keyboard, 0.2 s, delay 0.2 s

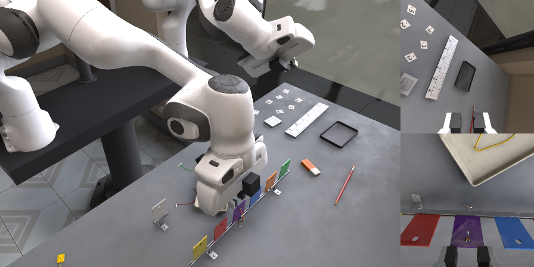R 82 551 425, 12 98 -12, 68 1 74, 20. L 259 417 797, 72 66 21, 69 -66 -30, 12. Camera 1458, 0 65 76, 100 0 0

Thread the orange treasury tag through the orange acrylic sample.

R> d5 s6 i1 q3 j2 L> a5 f7 s8 i4 e6 l4
